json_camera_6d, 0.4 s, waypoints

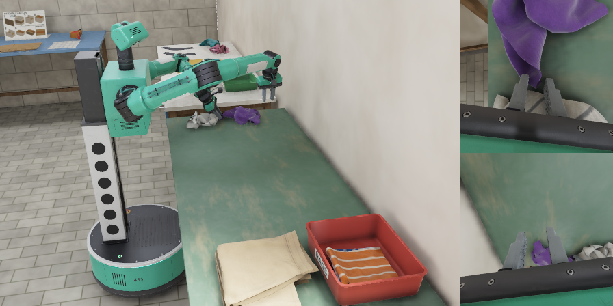R 182 -261 2107, 0 75 66, -95 20 -22, 30. L -58 -218 2536, 50 60 62, -2 73 -69, 24. Base. Camera 968, -3 -89 -45
{"right": {"position": [0.182, -0.261, 2.107], "rotation": [0.302, 0.633, -0.713, -0.953, 0.204, -0.223], "gripper": 0.030}, "left": {"position": [-0.058, -0.218, 2.536], "rotation": [0.863, -0.335, -0.377, -0.019, 0.725, -0.688], "gripper": 0.024}, "base": [0.000, 0.000, 0.000]}

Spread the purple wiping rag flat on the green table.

{"right": {"position": [0.182, -0.261, 2.107], "rotation": [0.302, 0.634, -0.712, -0.953, 0.204, -0.223], "gripper": 0.030}, "left": {"position": [-0.053, -0.213, 2.541], "rotation": [0.863, -0.335, -0.378, -0.019, 0.726, -0.688], "gripper": 0.024}, "base": [0.000, 0.000, 0.000]}
